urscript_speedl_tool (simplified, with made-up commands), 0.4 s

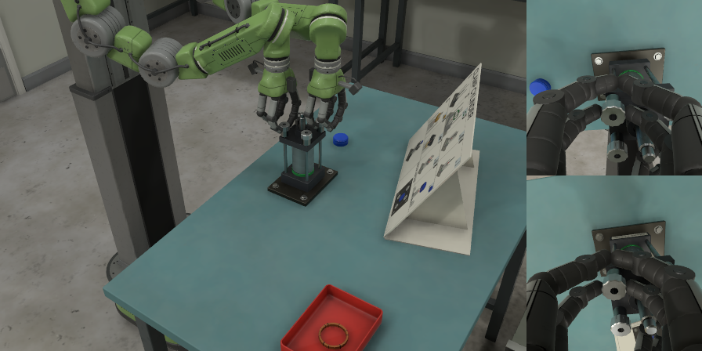R 0 746 1187, -1 100 0, 68 1 74, 0, tips 18 -9 143, 18 4 141, -18 18 146, -18 -19 146. L 115 748 1176, 0 100 0, -67 0 -74, 0, tips 18 9 143, 18 -4 141, -18 -19 146, -18 18 146. Base. Camera 935, -3 61 79, 100 5 0

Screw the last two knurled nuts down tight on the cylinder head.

right: speedl(in_tool([0.002, 0.002, 0.000, -0.01, 0.00, 0.17]), a=5)
right: rq_move(213)
right: set_thumb([0.000, -0.020, 0.005])
right: set_index([0.000, 0.027, 0.008])
right: set_middle([0.000, 0.031, 0.008])
right: set_ring([0.000, -0.028, 0.010])
left: speedl(in_tool([-0.001, 0.002, 0.000, 0.01, -0.02, 0.17]), a=5)
left: rq_move(212)
left: set_thumb([0.000, 0.015, 0.005])
left: set_index([0.000, -0.028, 0.010])
left: set_middle([0.000, -0.030, 0.013])
left: set_ring([0.000, 0.031, 0.011])
set_base([0.000, 0.000, 0.000])
